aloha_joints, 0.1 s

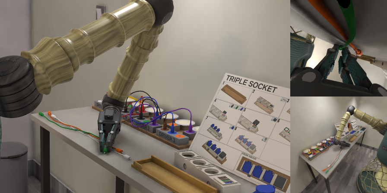R joints 118 27 24 107 -37 -96 21, 496 -289 870, -87 -27 -40, 30 -95 0, 12. Torso joints 600. Camera -924 -935 1422, 91 33 -24, 35 -94 4
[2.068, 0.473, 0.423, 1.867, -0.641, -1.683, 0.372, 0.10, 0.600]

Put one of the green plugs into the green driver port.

[2.088, 0.484, 0.430, 1.880, -0.644, -1.691, 0.386, 0.00, 0.599]
